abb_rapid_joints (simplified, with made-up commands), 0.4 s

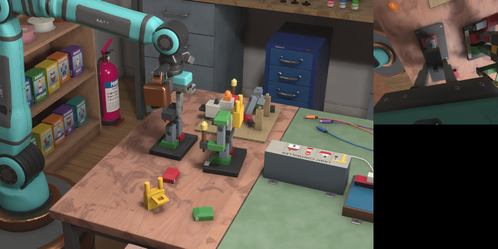R joints 22 -1 101 -1 80 93, 602 -220 139, 0 -1 -100, 91 -43 1, 33. Camera 607 -1789 937, 2 88 -48, 100 -2 0
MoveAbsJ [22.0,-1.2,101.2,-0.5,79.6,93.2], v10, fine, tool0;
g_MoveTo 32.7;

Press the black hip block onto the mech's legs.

MoveAbsJ [20.3,-1.2,102.7,0.2,78.3,94.5], v80, fine, tool0;
g_MoveTo 22.7;
